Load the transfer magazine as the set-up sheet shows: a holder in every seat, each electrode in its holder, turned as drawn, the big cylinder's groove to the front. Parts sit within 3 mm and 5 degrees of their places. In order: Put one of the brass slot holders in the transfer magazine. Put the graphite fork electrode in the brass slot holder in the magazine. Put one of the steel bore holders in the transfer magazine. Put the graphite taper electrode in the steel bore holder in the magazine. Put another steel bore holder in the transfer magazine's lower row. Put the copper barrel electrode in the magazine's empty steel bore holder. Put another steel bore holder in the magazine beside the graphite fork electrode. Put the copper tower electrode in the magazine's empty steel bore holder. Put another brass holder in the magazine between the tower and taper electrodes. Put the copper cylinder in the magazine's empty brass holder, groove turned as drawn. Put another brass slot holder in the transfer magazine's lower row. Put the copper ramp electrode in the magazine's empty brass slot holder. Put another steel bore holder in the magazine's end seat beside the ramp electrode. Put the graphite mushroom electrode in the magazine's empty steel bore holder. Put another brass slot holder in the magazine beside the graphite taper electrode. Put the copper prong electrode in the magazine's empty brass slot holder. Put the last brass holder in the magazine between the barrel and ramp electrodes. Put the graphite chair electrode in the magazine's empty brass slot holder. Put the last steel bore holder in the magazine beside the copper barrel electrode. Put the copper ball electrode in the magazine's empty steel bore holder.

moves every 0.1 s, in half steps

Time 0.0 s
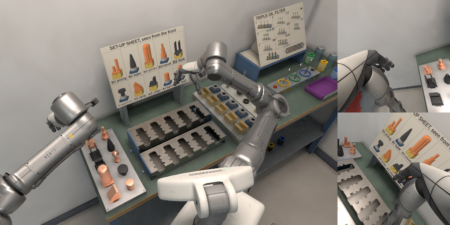C545 R517675463500600500421500561104t509490633i525612635m507613635r489613631e605679432 L407671395500600500579500439103t509510633i525388635m507387635r489387631e391643299

R501498497 L501498497
R501494497 L501496497
R501486497e500488500 L501488497e501492504
R501476494e500476500 L499476496e499480503
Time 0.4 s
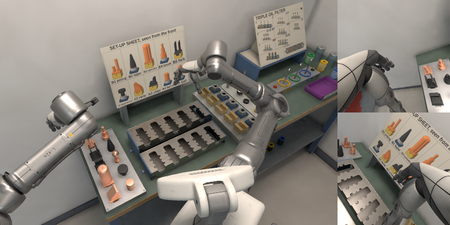C545 R517673463500600499421500561104t509490633i525612635m507613635r489613631e605678432 L407669395500600500579500439103t509510633i525388635m506387635r489387631e391642299

R501466494e500466500 L501464494e501468502
R501456494e498458501 L501456494e502462503
R501446497e497448502 L501446497e503454505
R501444497e498446501 L501444497e503452505
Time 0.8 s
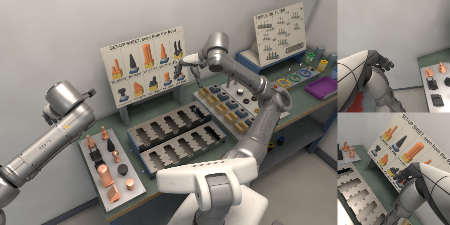C545 R517664463500600499421500561104t509490633i525612635m507613635r489613631e605669432 L407660395500600500579500439103t509510633i525388635m506387635r489387631e391634299

R501450497e498452501 L501452497e502456503
R501454497e498456501 L501456497e502460503
R501460497e500460500 L499462496e499464503
R499460496e500460500 L499460496e499464503
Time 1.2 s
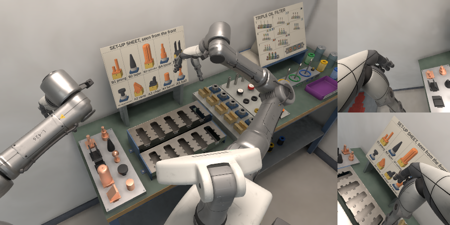C545 R517655463500600499421500561104t509490633i525612635m507613635r489613631e605660432 L407651395500600500579500439103t509510633i525388635m506387635r489387631e391625299

R499456496e500456500 L499456496e499460503
R499452496e500452500 L502452496e501456504
R502450496e500452500 L502452496e501454504
R502452496e500452500 L502452496e501454504
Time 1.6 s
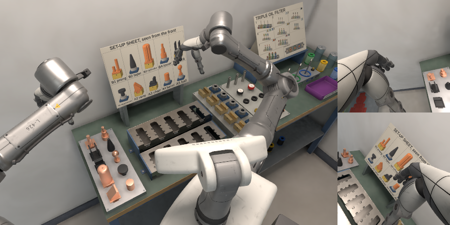C545 R517646463500600499421500561104t509490633i525612635m507613635r489613631e605651432 L407642395500600500579500439103t509510633i525388635m506387635r489387631e391616299

R501448497e500450500 L499450496e502454503
R499456496e500454500 L499456496e502460503
R499460496e498460501 L499462496e501464504
R501456497e498458501 L501458497e501460504
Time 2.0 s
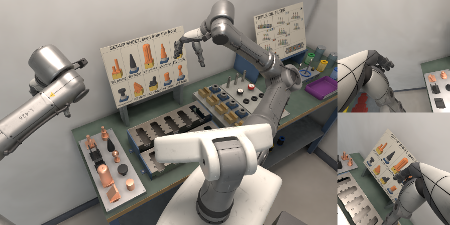C545 R517637463500600499421500561104t509490633i525612635m507613635r489613631e605642432 L407633395500600500579500439103t509510633i525388635m506387635r489387631e391607299

R501450497e498452501 L501452497e501456504
R502452496e500452500 L502452496e501456504
R501452494e500452500 L501450494e501454504
R501450494e500450500 L499450496e502454503
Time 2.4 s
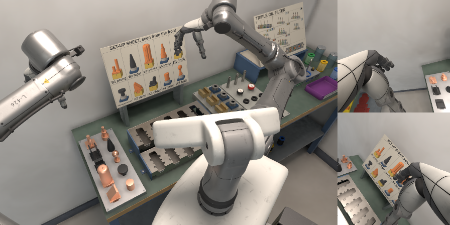C545 R517628463500600499421500561104t509490633i525612635m507613635r489613631e605633432 L407623395500600500579500439103t509510633i525388635m506387635r489387631e391597299

R499454496e500454500 L499456496e502458503
R501462497e500462500 L501464497e501464504
R501474497e502470499 L501474497e498470504
R502484496 L501484497
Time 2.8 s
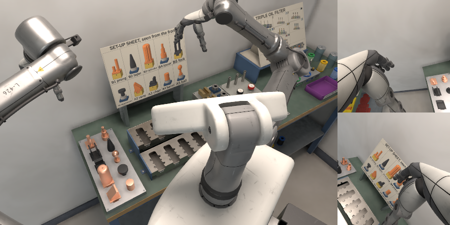C545 R517621463500600500421500561104t509490633i525612635m507613635r489613631e605625432 L407617395500600500579500439103t509510633i525388635m506387635r489387631e391589299

R501494494
hold
hold
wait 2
B499497497
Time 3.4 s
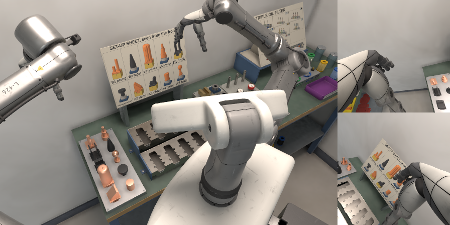C545 R517621463500600499421500561104t509490633i525612635m507613635r489613631e605625432 L407617395500600500579500439103t509510633i525388635m506387635r489387631e391589299

B498490489
B495479477
B492467465
B489457455
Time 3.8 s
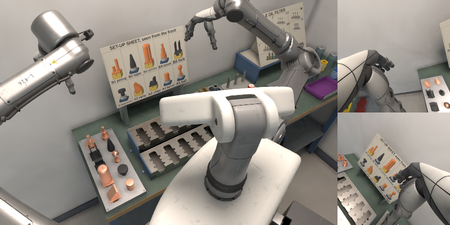C545 R531620467501600500424501565104t509490633i525612635m507613635r489613631e619625432 L417617405501600500576500435103t509510633i525388635m506387635r489387631e397588312

B487449447
B485445441
B484444439
R497494492 B485445440
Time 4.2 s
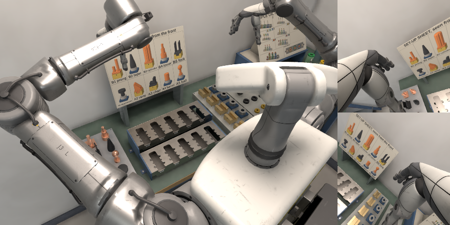C545 R580622479500600499436500577104t509490633i525612635m507613635r489613631e658625429 L457617437500600499564500423103t509510633i525388635m507387635r489387631e420588346

B486448444
B488453450
B490462459
B493472469
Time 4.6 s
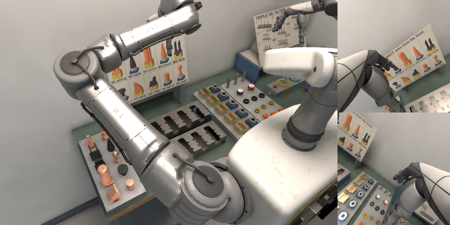C545 R622621481499600499447500585104t509490633i525612635m507613635r489613631e692624421 L494616457500600500553500415103t509510633i525388635m507387635r489387631e444589373

B496483482
hold
hold
hold
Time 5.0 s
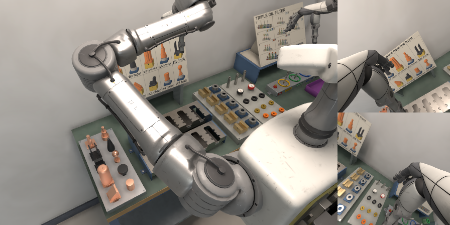C545 R630621481500600500450500587104t509490633i525612635m507613635r489613631e699624419 L502617460500600500550500413103t509510633i525388635m507387635r489387631e450589378

hold
hold
hold
hold
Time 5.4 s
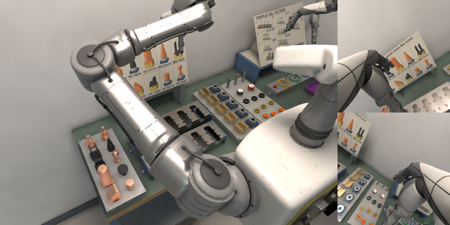C545 R631621481500600499450500587104t509490633i525612635m507613635r489613631e699625418 L502617460500600500550500413103t509510633i525388635m507387635r489387631e451588379

hold
hold
R497496495 L497498495e505516511
Le508544523
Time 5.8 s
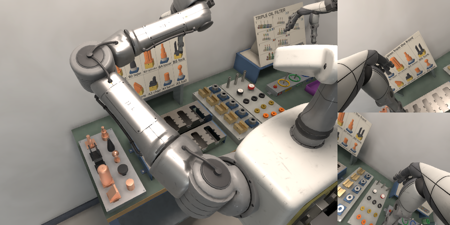C545 R630621481500600500450500587104t509490633i525612635m507613635r489613631e699624418 L501616460500600500550500413103t509510633i525388635m506387635r489387631e450589379

R503500498 Le512566533
Le517578537
Le520574535
Le519550526
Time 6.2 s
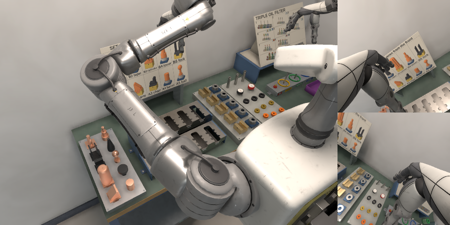C545 R630621481500600499450500587104t509490633i525612635m507613635r489613631e699625418 L502616460500600500550500413103t509510633i525388635m506387635r489387631e453603385

hold
hold
hold
hold
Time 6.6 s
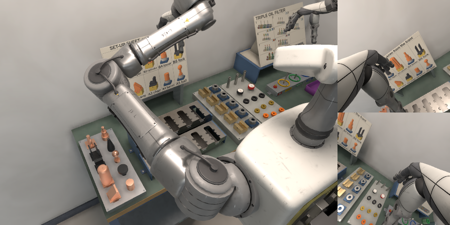C545 R630621481500600500450500587104t509490633i525612635m507613635r489613631e699625418 L502616460500600500550500413103t509510633i525388635m507387635r489387631e454606386

hold
Lr500502500
Lr499521500
Li501500500r499555485
